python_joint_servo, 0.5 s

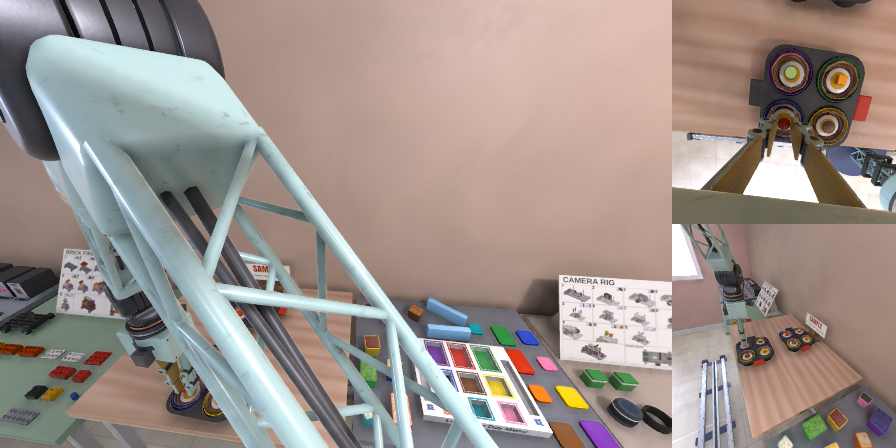R joints -62 40 105 0 35 64, 385 674 932, 0 0 -100, -3 -100 0, 25. Torso joints 136. Base. Camera 71 221 1597, 89 11 -44, 12 -99 0
arm.servo_j([-1.087, 0.705, 1.826, -0.004, 0.611, 1.123])
arm.gripper.move(0.025)
torso.move(0.136)
base.move(0.000, 0.000, 0.000)

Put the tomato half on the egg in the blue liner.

arm.servo_j([-1.086, 0.725, 1.831, 0.000, 0.584, 1.120])
